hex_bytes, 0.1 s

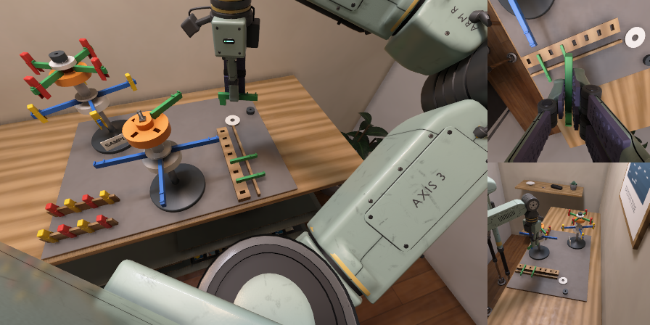R -20 263 387, 0 100 0, 9 0 100, 7. Base. Camera 537, 0 81 59, 100 0 0

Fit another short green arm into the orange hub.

87773C7727F88068B0FFC800800800
